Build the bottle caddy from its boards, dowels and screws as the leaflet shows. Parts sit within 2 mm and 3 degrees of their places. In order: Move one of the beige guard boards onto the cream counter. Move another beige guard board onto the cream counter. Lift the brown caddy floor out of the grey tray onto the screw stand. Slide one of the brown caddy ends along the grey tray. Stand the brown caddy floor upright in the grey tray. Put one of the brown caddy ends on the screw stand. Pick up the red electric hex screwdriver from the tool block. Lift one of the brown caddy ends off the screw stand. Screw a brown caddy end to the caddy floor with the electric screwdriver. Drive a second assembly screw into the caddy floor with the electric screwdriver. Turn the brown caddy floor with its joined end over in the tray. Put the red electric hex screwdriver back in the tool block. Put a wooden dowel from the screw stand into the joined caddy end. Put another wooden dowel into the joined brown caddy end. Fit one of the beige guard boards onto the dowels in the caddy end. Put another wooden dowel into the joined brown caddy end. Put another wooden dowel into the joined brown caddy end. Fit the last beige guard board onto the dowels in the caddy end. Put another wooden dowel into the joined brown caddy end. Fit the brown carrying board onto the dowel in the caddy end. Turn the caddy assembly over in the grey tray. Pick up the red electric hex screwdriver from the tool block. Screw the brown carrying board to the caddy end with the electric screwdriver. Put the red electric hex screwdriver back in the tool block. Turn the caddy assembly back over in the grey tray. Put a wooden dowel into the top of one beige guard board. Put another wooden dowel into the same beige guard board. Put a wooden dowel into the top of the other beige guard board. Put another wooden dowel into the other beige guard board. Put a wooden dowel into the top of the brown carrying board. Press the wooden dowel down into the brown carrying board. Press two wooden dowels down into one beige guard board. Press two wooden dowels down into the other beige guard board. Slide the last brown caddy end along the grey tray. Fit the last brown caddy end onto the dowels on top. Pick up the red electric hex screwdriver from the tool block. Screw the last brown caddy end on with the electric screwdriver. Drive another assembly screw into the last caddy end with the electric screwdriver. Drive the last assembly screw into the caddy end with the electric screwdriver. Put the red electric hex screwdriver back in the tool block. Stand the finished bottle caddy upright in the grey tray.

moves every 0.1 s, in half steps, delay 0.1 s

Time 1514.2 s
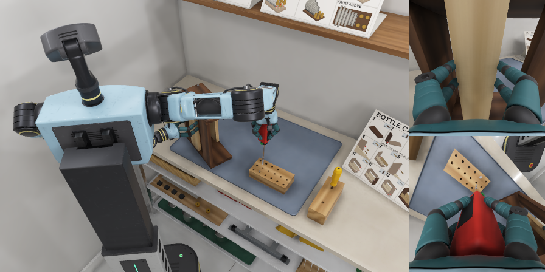C545 R545757507498600503400498496020t520483629i519519630m481516629r481485629e521664443 L468776551586500550550500414062t518538630i519460631m481460631r481538631e354743501

R475442580514492512500
R469430594516490514500e518526524
R465418602518488516500
R463404600518486516500
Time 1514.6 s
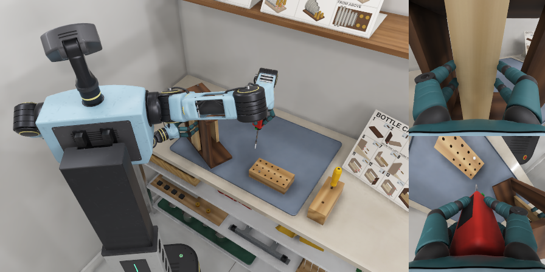C545 R541747522490599510401491491020t520483629i519519630m481516629r481485629e523666447 L468776551586500550550500414062t518538630i519460631m481460631r481538631e354743501

R461392594520484516500
R457380584520482516500
R455374576520482514500
R450370566520478514500e516524544
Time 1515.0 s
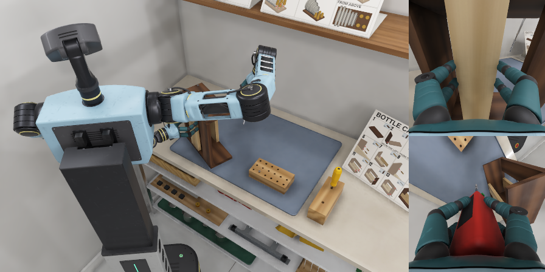C545 R534729539480596519403484480020t520483629i519519630m481516629r481485629e527670453 L468776551586500550550500414062t518538630i519460631m481460631r481538631e354743501

R446370560520476512500t499530483i501454463m501457467r501543465
R438370552518472510500
R430372549516468508500
R416382549512464506500
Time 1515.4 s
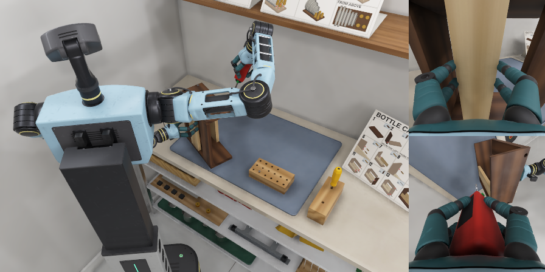C545 R525706549470592525409481464020t520483629i519519630m481516629r481484629e529674460 L468776551586500550550500414062t518538630i519460631m481460631r481538631e354743501

R400398551508460502500
R384422557504456496500
R370444559500454490500e475550668
R360468561496452484500e457530664 Le508494500
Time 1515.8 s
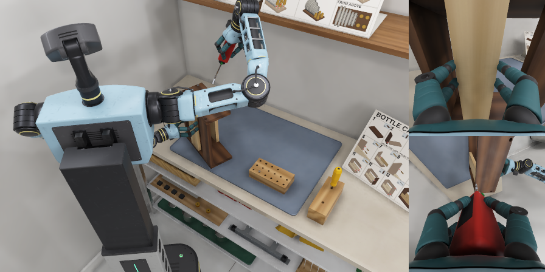C545 R508690559465591521420482442020t520483629i519519630m481516629r481484629e530680480 L468776551586500550550500414062t518538630i519460631m481460631r481538631e354743501

R352486557492454478500e445496642 Le506498500
R350500551490456470500e439466620
R354506543490458464500e435448602
R368512533492462462500e433444586
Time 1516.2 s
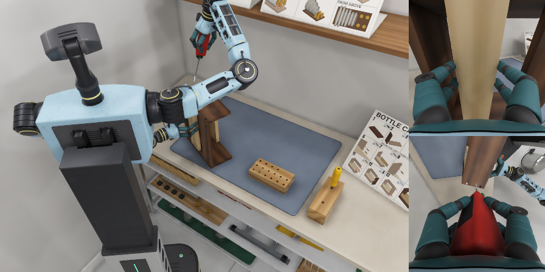C545 R483688569474596507437488423020t520483629i519519630m481516629r481484629e522682505 L468776551587500550550500413062t518538630i519460631m481460631r481538631e354743501

R382516523494466464500e435446570
R408526515496474470500e446458550
R432534508498482478500e462472532
R462536502500490488500e482486514
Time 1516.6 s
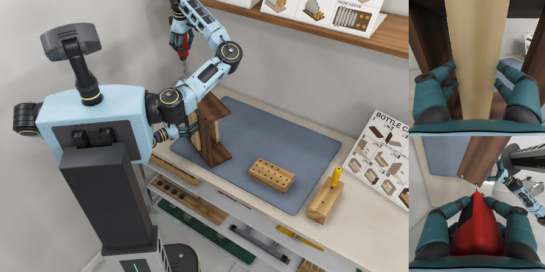C545 R465692573494600500451497413020t520483629i519519630m481516629r481484629e511673519 L468776551587500550550500413062t518538630i519460631m481460631r481538631e354743501

R482532498e498494500
R494520496
R498510496500500500500
hold
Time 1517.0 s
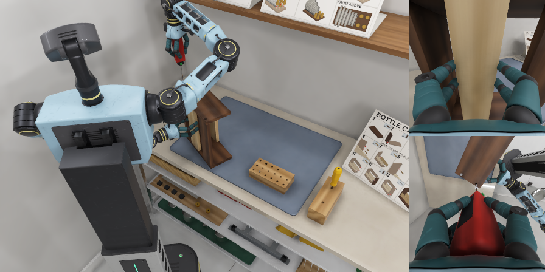C545 R461698573498600499454498411020t520483629i519519630m481516629r481484629e509671520 L468776551586500550550500414062t518538630i519460631m481460631r481538631e354743501

hold
hold
hold
R498500496502500500500
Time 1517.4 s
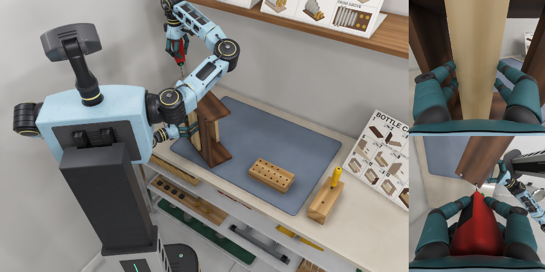C545 R461698573498600499454498411020t520483629i519519630m481516629r481484629e509671520 L468776551586500550550500414062t518538630i519460631m481460631r481538631e354743501

R500506496
R500510496e504492494
R498512496e504492494
R498510496t498529484i501454463m501457468r501543465e502494496
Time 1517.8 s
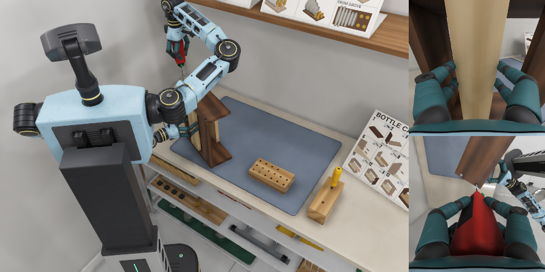C545 R462700573498600500454499411020t520483629i519519630m481516629r481484629e510671519 L468776551587500550550500413062t518538630i519460631m481460631r481538631e354743501

R498510496i501454463m501457468r501543465
R498510496i501454463m501457468r501543465
R498510496i501454462m501457467r501543465
Ri501454462m501457467r501543465
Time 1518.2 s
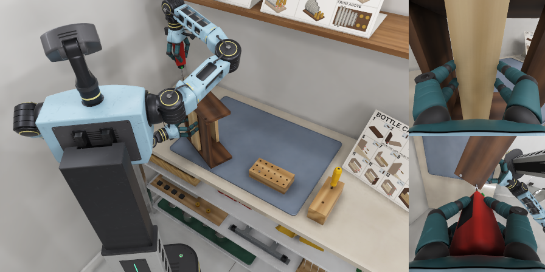C545 R462702573498600500454499411020t520483629i519519630m481516629r481484629e510671519 L468776551587500550550500413062t518538630i519460631m481460631r481538631e354743501

R498502496i501454462m501457467r501543465
Ri501454462m501457467r501543465
Ri501454462m501457467r501543465
Ri501454462m501457467r501543465
Ri501454462m501457467r501543465
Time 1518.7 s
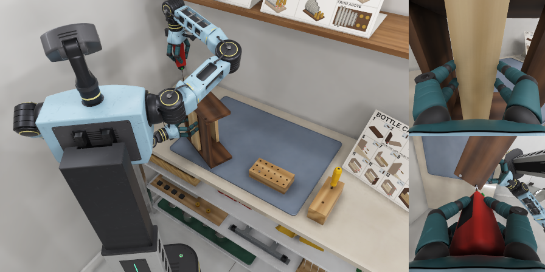C545 R462703573498600500454499411020t520483629i519519630m481516629r481484629e511672518 L468776551587500550550500413062t518538630i519460631m481460631r481538631e354743501

Ri501454462m501457467r501543465
R498500498i501454462m501457467r501543465
R496506498i501454462m501457467r501543465
R496510498i501454462m501457467r501543465
R498512496i501454462m501457467r501543465
R498516496i501454462m501457467r501543465
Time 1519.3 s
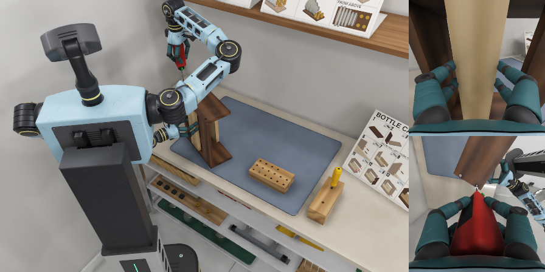C545 R462704573498600500454499411020t520483629i519519630m481516629r481485629e511672518 L468776551586500550550500414062t518538630i519460631m481460631r481538631e354743501

R500518498i501454462m501457467r501543465
R500520498t499531482i500454466m500456466r500543466
R500520500
hold
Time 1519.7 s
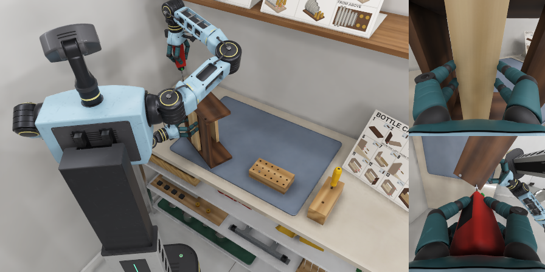C545 R461704573498600501454499411020t519483629i519519630m481516629r481485629e511672518 L468776551586500550550500414062t518538630i519460631m481460631r481538631e355743501

R498520500
hold
R498520500
R500520500
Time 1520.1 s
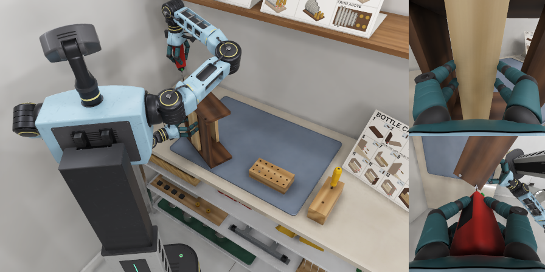C545 R461705573498600500455499411019t520483629i519519630m481516629r481485629e511672518 L468776551586500550550500414062t518538630i519460631m481460631r481538631e355743501

hold
R500520498
hold
hold
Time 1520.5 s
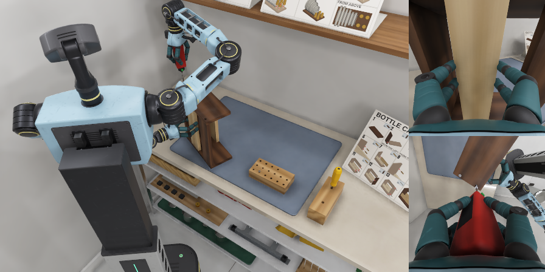C545 R461705573498600500455499411019t520483629i519519630m481516629r481485629e511673518 L468776551586500550550500414062t518538630i519460631m481460631r481538631e355743501

R500520500
hold
R500520500
Lt501462489i499557471m499557472r499445473
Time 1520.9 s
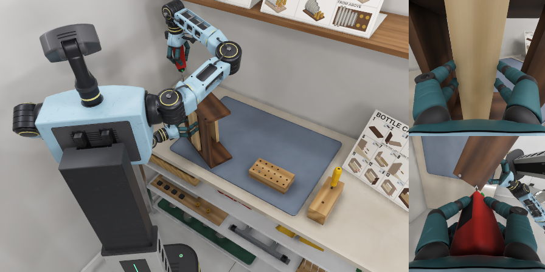C545 R461706573498600500455499411019t520483629i519519630m481517629r481485629e511673518 L468776551586500550550500414062t518538630i519460631m481460631r481538631e354743501

R498520498
hold
R498520498
R500520500 Li499557472m499556473r499445474
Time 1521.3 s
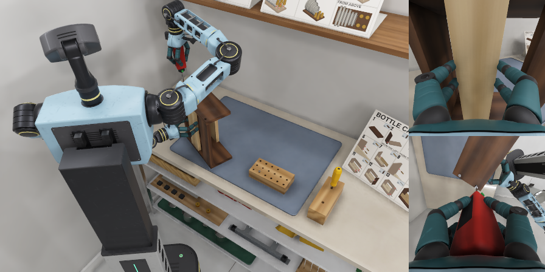C545 R461707573498600500455499411019t520483629i519519630m481517629r481485629e511673518 L468776551587500550550500413062t519538630i519460631m481460631r481538631e354743501

R500520500
R500520500
hold
R500520498
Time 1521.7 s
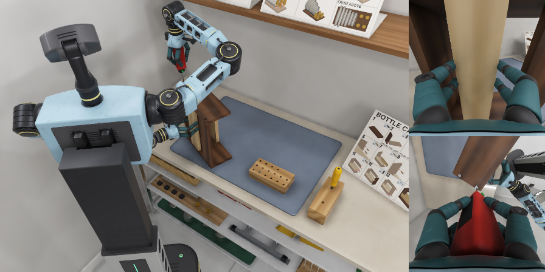C545 R461707573498600500456499410019t520483629i519519630m481517629r481485629e511673518 L468776551587500550550500413062t519538630i519460631m481460631r481538631e354743501

R500520498
R500520498
R500520500
R500520500
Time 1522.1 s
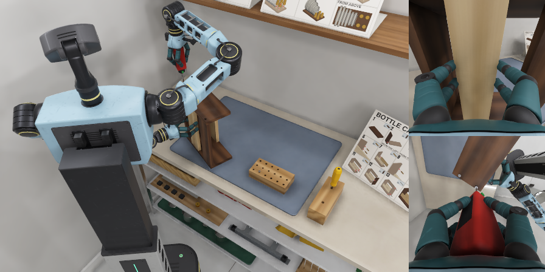C545 R461708573498600500456499410019t520483629i519519630m481517629r481485629e511674518 L468776551587500550550500413062t519538630i519460631m481460631r481538631e354743501

R500520500
R498520498
R498520498
R500520498
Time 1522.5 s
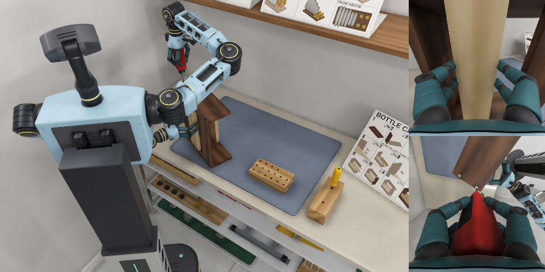C545 R461708573498600500456499410019t520483629i519519630m481517629r481485629e511674518 L468776551587500550550500413062t519538630i519460631m481460631r481538631e354743501

R500520500
R500520500
hold
R500520498
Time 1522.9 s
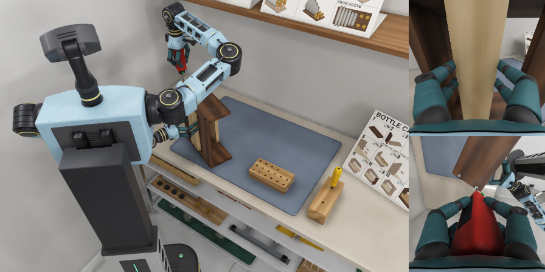C545 R461709573498600500456499410020t519483629i519519629m481517629r481485629e511674518 L468776551587500550550500413062t519538630i519460631m481460631r481538631e354743501

R500520498
R500520498
hold
R500520500
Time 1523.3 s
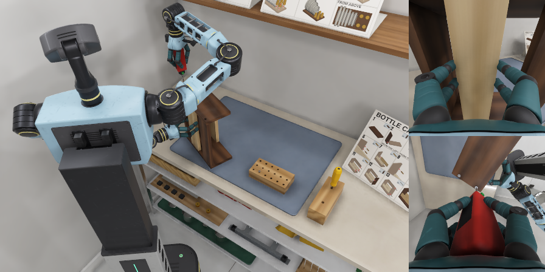C545 R461709573498600500457499410020t519483629i519519629m481517629r481485629e512674518 L468776551587500550550500413062t519538630i519460631m481460631r481538631e354743501

R500520500
R500520500
R500520498
R500520498
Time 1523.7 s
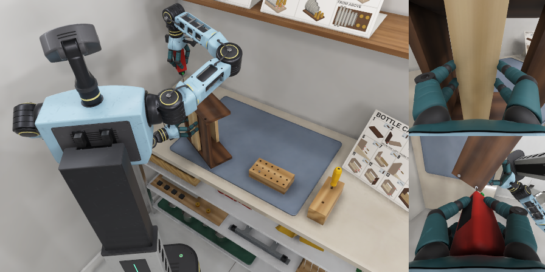C545 R461710573498600500457499410020t519483629i519518629m481517629r481485629e512674518 L468776551587500550550500413062t519538630i519460631m481460631r481538631e354743501

hold
R500518500
hold
hold
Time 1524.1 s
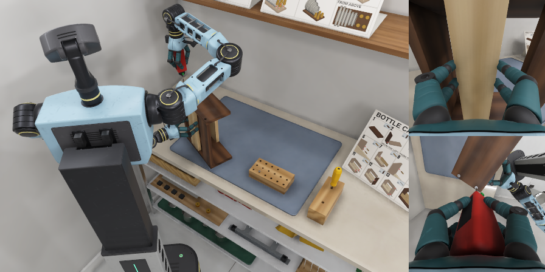C545 R461710573498600500457500410020t519483629i519518629m481517629r481485629e512674518 L468776551587500550550500413062t519538630i519460631m481460631r481538631e354743501

hold
hold
hold
R500516498
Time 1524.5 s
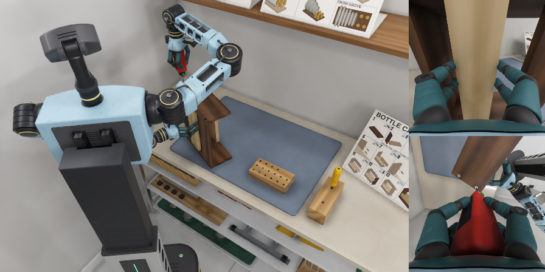C545 R461711573498600500457499410020t519483629i519518629m481517629r481485629e512675518 L468776551587500550550500413062t519538630i519460631m481460631r481538631e354743501

R500518498
R498520498
hold
R500520500
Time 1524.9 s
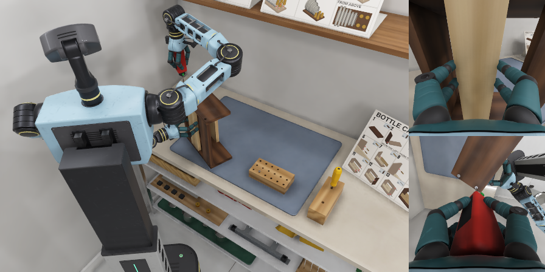C545 R461711573498600500457499410020t519483629i519518629m481517629r481485629e512675518 L468776551587500550550500413062t519538630i519460631m481460631r481538631e354743501

R500520500
R500520500
R500520498
R500520498
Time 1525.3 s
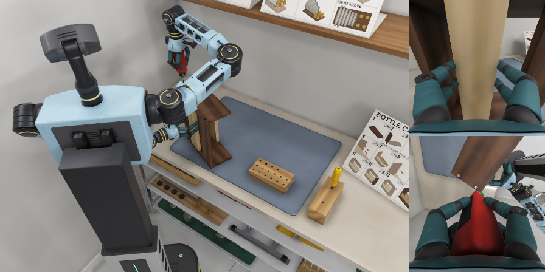C545 R461712573498600500458499409020t519483629i519518629m481517629r481485629e512675518 L468776551587500550550500413062t519538630i519460631m481460631r481538631e354743501

R500522500
hold
R502522500
hold
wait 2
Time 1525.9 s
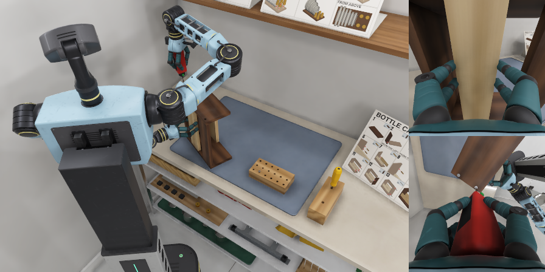C545 R461712573498600500459500409020t519482629i519518629m481517630r481485629e512675518 L467776551587500550550500413062t519538630i519460631m481460631r481538631e354743501

hold
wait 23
R500516500500504500500
R502512500500498500500
R502508500500492500500
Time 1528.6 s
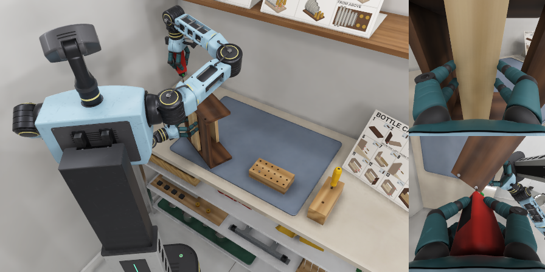C545 R461712573498600500460500408020t519482629i519518629m481517630r481485629e512675518 L467776551587500550550500413062t519538630i519460631m481460631r481538631e354743501

R502502498500490500500
R500498498500488500500
R500494496500486500500
hold
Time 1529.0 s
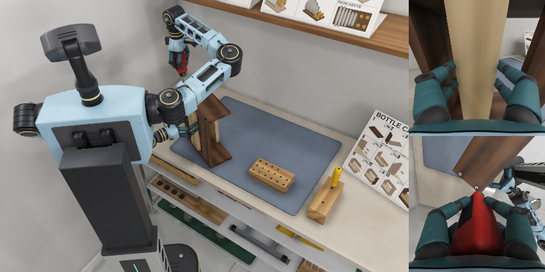C545 R461712573499600500468499405020t520483629i519519630m481517629r481485629e512675518 L467776551587500550550500413062t519538630i519460631m481460631r481538631e354743501

R498492496
R498486496
R498476496
R498468496
